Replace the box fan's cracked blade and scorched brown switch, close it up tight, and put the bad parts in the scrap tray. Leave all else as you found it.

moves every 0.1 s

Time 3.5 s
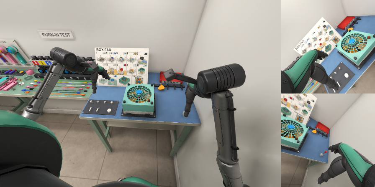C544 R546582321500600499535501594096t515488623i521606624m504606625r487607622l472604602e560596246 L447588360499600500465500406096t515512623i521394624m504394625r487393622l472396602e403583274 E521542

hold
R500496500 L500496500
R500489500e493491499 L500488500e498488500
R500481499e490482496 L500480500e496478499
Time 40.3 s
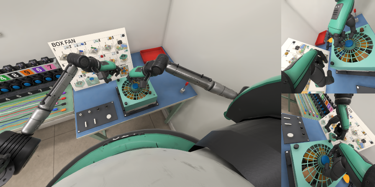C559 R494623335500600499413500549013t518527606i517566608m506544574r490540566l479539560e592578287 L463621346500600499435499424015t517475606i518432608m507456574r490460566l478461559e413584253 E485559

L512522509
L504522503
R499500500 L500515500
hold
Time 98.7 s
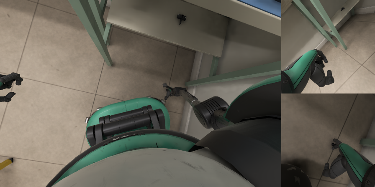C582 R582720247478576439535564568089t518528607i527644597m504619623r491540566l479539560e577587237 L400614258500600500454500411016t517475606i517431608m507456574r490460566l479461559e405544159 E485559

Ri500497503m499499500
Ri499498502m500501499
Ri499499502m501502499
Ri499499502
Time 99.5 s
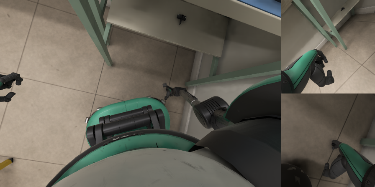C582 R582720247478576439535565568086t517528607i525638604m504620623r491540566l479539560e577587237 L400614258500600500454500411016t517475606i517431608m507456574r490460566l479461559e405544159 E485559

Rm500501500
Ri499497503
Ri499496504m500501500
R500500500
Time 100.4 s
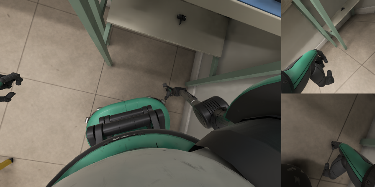C582 R582720247479576439535564568084t517528607i525634607m504620623r491540566l479539560e577587237 L400614258500600500454500411016t517475606i517431608m507456574r490460566l479461559e405544159 E485559

hold
hold
Ri498502498
hold
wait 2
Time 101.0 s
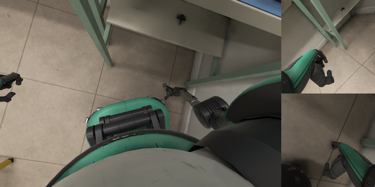C582 R582720247479576439535564568084t518528607i524634607m504620623r491540566l479539560e577587237 L400614258500600500454500411016t517475606i517431608m507456574r490460566l479461559e405544159 E485559

hold
hold
hold
R500499500
R500498500
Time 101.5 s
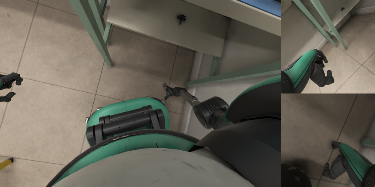C582 R582720247479576439535564568085t517528607i524635607m504621623r491540566l479539560e577587236 L400614258500600500454500411016t517475606i517431608m507456574r490460566l479461559e405544159 E485559

R500497501
R500496500m501502499
R500495500m501499500
R499494500m502497501
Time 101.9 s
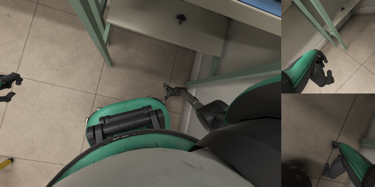C582 R582718248479576439535564568086t517528607i524635606m504621622r491540566l479539560e579586233 L400614258500600500454500411016t517475606i517431608m507456574r490460566l479461559e405544159 E485559

R499493500m502496502
R500493500i499501499m502496502
Rm499499500
Rm499502499
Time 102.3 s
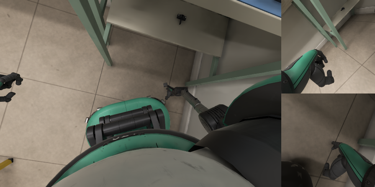C582 R582716248479576439535564568083t518528607i523635607m505618624r491540566l479539560e581585229 L400614258500600500454500411016t517475606i517431608m507456574r490460566l479461559e405544159 E485559

hold
hold
Rm499501500
hold
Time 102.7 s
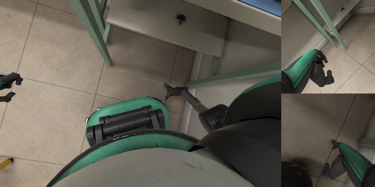C582 R582716248478576439535564568085t517528607i523635607m504620623r491540566l479539560e581585229 L400614258500600500454500411016t517475606i517431608m507456574r490460566l479461559e405544159 E485559

hold
hold
hold
hold
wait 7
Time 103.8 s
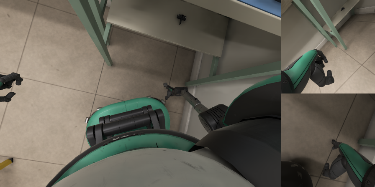C582 R582716248478576439535564568085t517528607i523635607m504621623r491540566l479539560e581585229 L400614258500600500454500411016t517475606i517431608m507456574r490460566l479461559e405544159 E485559

R500495500
R500491501500501500500
R500491505500504500500
R499494510500507500500
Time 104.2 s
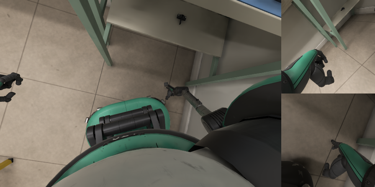C582 R582713248477576439537564567085t517528607i523635607m504620623r491540566l479539560e583584226 L400614258500600500454500411016t517475606i517431608m507456574r490460566l479461559e405544159 E485559

R498497513500508500500
R498498513500508501500
R499499509500506501500
hold
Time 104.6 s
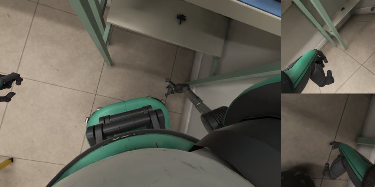C582 R581713254470576442544565562085t517528607i523635607m504620623r491540566l479539560e583584228 L400614258500600500454500411016t517475606i517431608m507456574r490460566l479461559e405544159 E485559

hold
Ri502504496
Ri503504496
hold
Ri502504496
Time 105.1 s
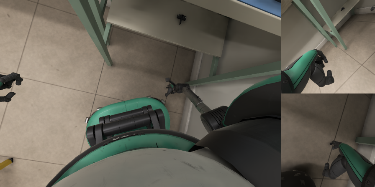C582 R581713254470576442544565562086t517528607i525637605m504620623r491540566l479539560e583585228 L400614258500600500454500411016t517475606i517431608m507456574r490460566l479461559e405544159 E485559

hold
Ri501504496
Ri501504496
Ri500503496
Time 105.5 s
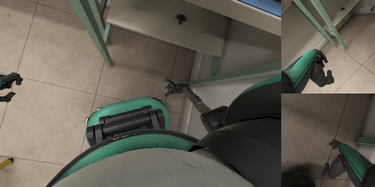C582 R581713253470576442544565562088t518528607i527641600m504620623r491540566l479539560e583585228 L400614258500600500454500411016t517475606i517431608m507456574r490460566l479461559e405544159 E485559

Ri500503496
Ri500503496
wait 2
R500500501500502500500i501504496
R499502502500504500500
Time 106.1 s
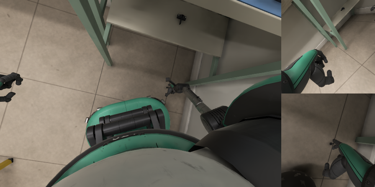C582 R581713254469576443545565561090t517528607i527644597m504620623r491540566l479539560e583585228 L400614258500600500454500411016t517475606i517431608m507456574r490460566l479461559e405544159 E485559

R498504502500506500500i500503496
R498504503500508500500i500499501
R499504503500508500500
R498504503500507500500
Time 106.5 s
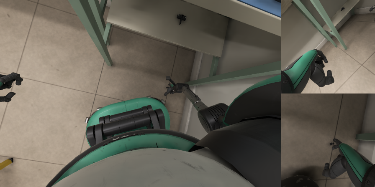C582 R580715255463576446552565556090t517528607i527644597m504620623r491540566l479539560e581586231 L400614258500600500454500411016t517475606i517431608m507456574r490460566l479461559e405544159 E485559

R498504503501506500500
R500505501
R501505500
R500505500500500499500
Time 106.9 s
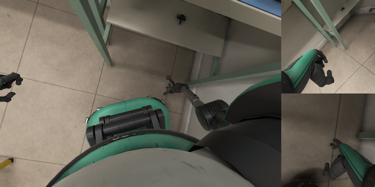C582 R580717255461576448554564554089t518528607i527644597m504620623r491540566l479539560e578586234 L400614258500600500454500411016t517475606i517431608m507456574r490460566l479461559e405544159 E485559

R500505499
R500505501
R500504500
R500503500
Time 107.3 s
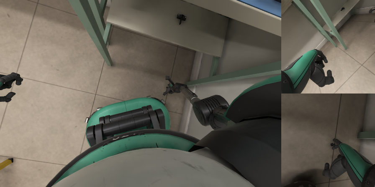C582 R580719255461576448554564554090t517528607i527644597m504620623r491540566l479539560e576587238 L400614258500600500454500411016t517475606i517431608m507456574r490460566l479461559e405544159 E485559

R500502500
R500501500
R500501500
R500501501
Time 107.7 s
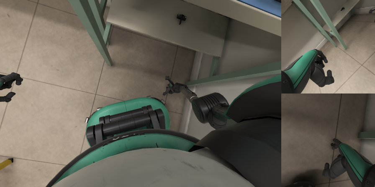C582 R579720256461576448554564554090t517528607i527644597m504620623r491540566l479539560e575587240 L400614258500600500454500411016t517475606i517431608m507456574r490460566l479461559e405544159 E485559

R500501500
R501501499
R500501500
R500501500
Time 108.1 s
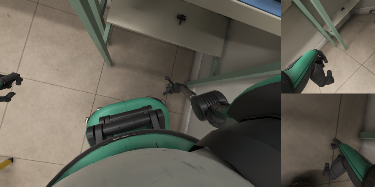C582 R580720256461576448554564554089t518528607i527644597m503620623r491540566l479539560e574587242 L400614258500600500454500411016t517475606i517431608m507456574r490460566l479461559e405544159 E485559

R500500500m501500500
Rm502500499
Rm502501499
Rm502501499
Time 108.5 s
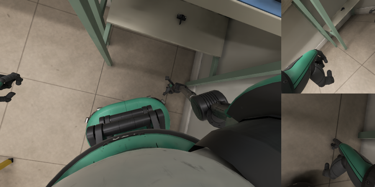C582 R580720255462576448554564554089t517528607i527644597m505620622r491540566l479539560e574587243 L400614258500600500454500411016t517475606i517431608m507456574r490460566l479461559e405544159 E485559

Rm500501500
Rm499500500
Rm498500501
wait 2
R500500500m499500500
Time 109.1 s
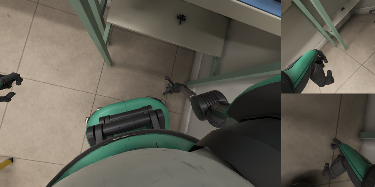C582 R580720256462577448554564554089t518528607i527644597m504620623r491540566l479539560e574587243 L400614258500600500454500411016t517475606i517431608m507456574r490460566l479461559e405544159 E485559

R500500501
Rm498501499
hold
Rm499503498
Rm501503498
Rm502503499
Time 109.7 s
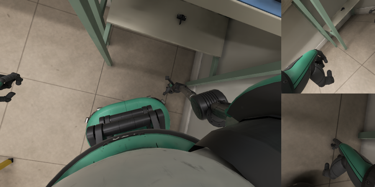C582 R580720256461576448554564554090t517528607i527644597m503621622r491540566l479539560e574587243 L400614258500600500454500411016t517475606i517431608m507456574r490460566l479461559e405544159 E485559

Rm503501500
Ri499498503m504500501
Ri498495506m504499502
Ri498494507m503498502
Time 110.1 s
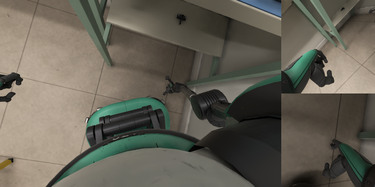C582 R580720256462577448555564554088t517528607i526640601m505620623r491540566l479539560e574587243 L400614258500600500454500411016t517475606i517431608m507456574r490460566l479461559e406544159 E485559

Ri499492508m502498502
Ri499492508m501499501
Ri499493506m500500499
Rm499501498
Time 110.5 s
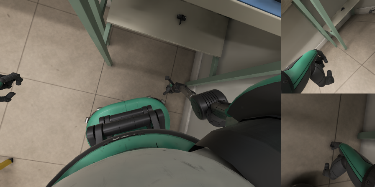C582 R580720256462577449555564554081t518528607i525631610m504617624r491540566l479539560e574587243 L400614258500600500454500411016t517475606i517431608m507456574r490460566l479461559e405544159 E485559

Ri499502499m499504496
Ri499504496m499506496
Ri498504496m501507496
Ri498500500m501503500
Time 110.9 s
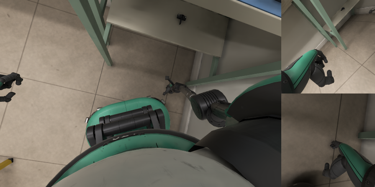C582 R580720256461576448554564554086t517528607i524634607m503623620r491540566l479539560e574587243 L400614258500600500454500411016t517475606i517431608m507456574r490460566l479461559e405544159 E485559

Ri500498502m501498503
Ri501497503m502496504
Rm502495504
Rm503494503
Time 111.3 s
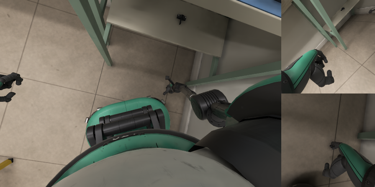C582 R580720256462577449555563555083t518528607i524631610m504620624r491540566l479539560e574587243 L400614258500600500454500411016t517475606i517431608m507456574r490460566l479461559e406544159 E485559

R498497499i500499501
R498492499m502496500
R500489500m499502498
R499489499m498504498
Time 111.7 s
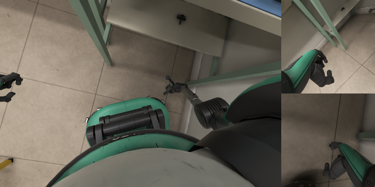C582 R580717256462577448555564554081t517528607i524631610m506617624r491540566l479539560e577587236 L400614258500600500454500411016t517475606i517431608m507456574r490460566l479461559e405544159 E485559

R501492499499495500500m498504498
R504496498499487500500
R506499497500483500500
R506500497500483499500m500501500
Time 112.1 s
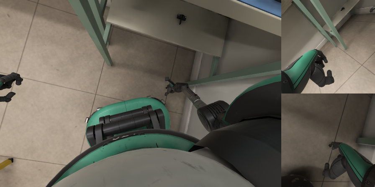C582 R582715255472576442544564563083t517528607i524631610m504619623r491540566l479539560e580586233 L400614258500600500454500411016t517475606i517431608m507456574r490460566l479461559e405544159 E485559

R506499497500483499500
R506499497500482499500
R506500496499482499500
R506500496499483499500
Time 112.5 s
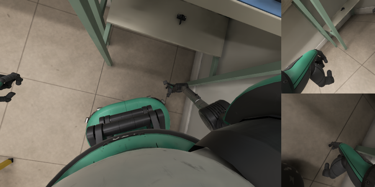C582 R585715253489576436527564572083t517528607i524631610m504620623r491540566l479539560e582585233 L400614258500600500454500411016t517475606i517431608m507456574r490460566l479461559e405544159 E485559

R506499496500483498500
R506499496500482498500
R506500497500483499500
R506500496500483499500
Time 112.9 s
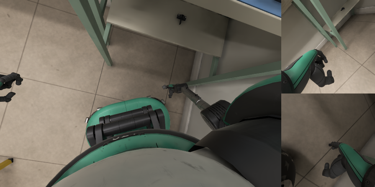C582 R589715252507576436509564577083t518528607i524631610m504620623r491540566l479539560e583585233 L400614258500600500454500411016t517475606i517431608m507456574r490460566l479461559e405544159 E485559

R506499495500483499500
R506499496500483499500
R504500497499488499500
R501500498499495500500
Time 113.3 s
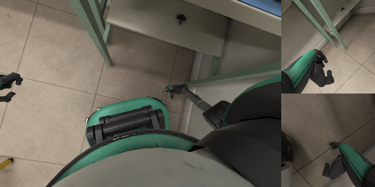C582 R591715250521576438493564576083t517528607i524631610m504620623r491540566l479539560e585584232 L400614258500600500454500411016t517475606i517431608m507456574r490460566l479461559e405544159 E485559

R500500499500499500500
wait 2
Ri501504497
hold
Ri502504497
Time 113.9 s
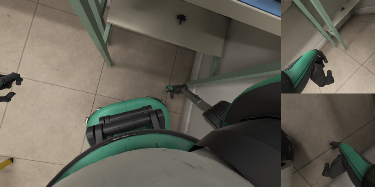C582 R591715250521576438493564577084t517528607i525633609m504620623r491540566l479539560e585584232 L400614258500600500454500411016t517475606i517431608m507456574r490460566l479461559e405544159 E485559

Ri501504496
Ri501504496
Ri500504496
Ri501504495
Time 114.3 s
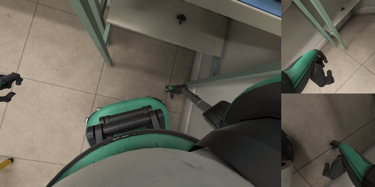C582 R591715250521576438493564577086t517528607i526637604m504620623r491540566l479539560e585584232 L400614258500600500454500411016t517475606i517431608m507456574r490460566l479461559e405544159 E485559

Ri501504495
Ri500504496
Ri500503497
hold
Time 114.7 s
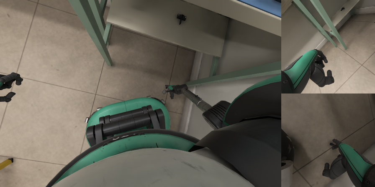C582 R591715250521576438493564577089t517528607i527643598m504620623r491540566l479539560e585584232 L400614258500600500454500411016t517475606i517431608m507456574r490460566l479461559e405544159 E485559

Ri500502497
Ri500504496
R499501500500501500500
R497503499500503500500
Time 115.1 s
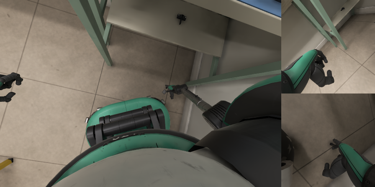C582 R591715250521576438494564577090t517528607i526644597m504620623r491540566l479539560e585584232 L400614258500600500454500411016t517475606i517431608m507456574r490460566l479461559e405544159 E485559

R496504499500504500500i500499501
R498505499i500498502
R500505501
R500505500
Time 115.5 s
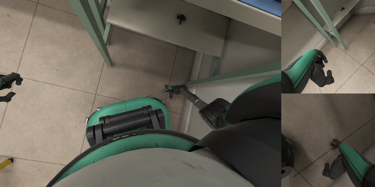C582 R590717250519576438496564577089t518528607i526643598m504620623r491540566l479539560e582585235 L400614258500600500454500411016t517475606i517431608m507456574r490460566l479461559e405544159 E485559

R500504500
R501504500
hold
R500502500
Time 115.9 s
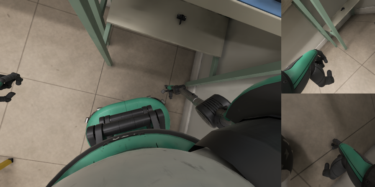C582 R590719250519576438496564577089t517528607i526642598m504620623r491540566l479539560e579586238 L400614258500600500454500411016t517475606i517431608m507456574r490460566l479461559e405544159 E485559

hold
hold
R500501500
hold
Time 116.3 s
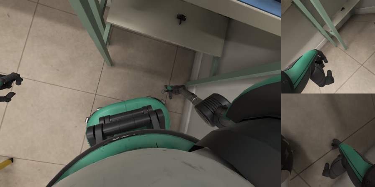C582 R590720250519576438496564577089t517528607i526642598m504620623r491540566l479539560e578587239 L400614258500600500454500411016t517475606i517431608m507456574r490460566l479461559e405544159 E485559

hold
hold
hold
hold
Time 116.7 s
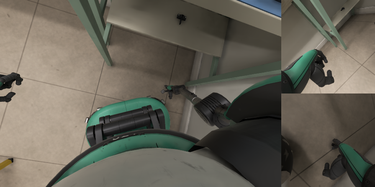C582 R590720250519576438496564577089t518528607i526642598m504620623r491540566l479539560e578587239 L400614258500600500454500411016t517475606i517431608m507456574r490460566l479461559e405544159 E485559

R501500501500498500500
R501500501500497500500
R500500501
R500500500500499500500
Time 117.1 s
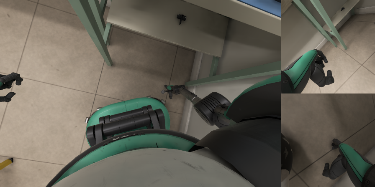C582 R590720250521576438494564576089t517528607i526642598m504620623r491540566l479539560e578587240 L400614258500600500454500411016t517475606i517431608m507456574r490460566l479461559e405544159 E485559

hold
hold
hold
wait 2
R499499501
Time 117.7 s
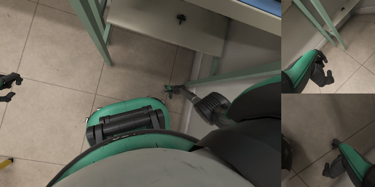C582 R590720250521576438494564576089t518528607i526642598m504620623r491540566l479539560e578587240 L400614258500600500454500411016t517475606i517431608m507456574r490460566l479461559e405544159 E485559

hold
hold
hold
hold
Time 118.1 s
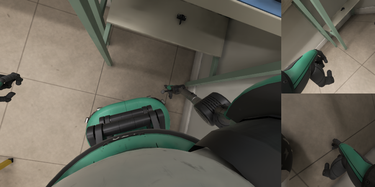C582 R590720250521576438494564576089t517528607i526642598m504620623r491540566l479539560e578587240 L400614258500600500454500411016t517475606i517431608m507456574r490460566l479461559e405544159 E485559

hold
hold
Ri499496505
hold
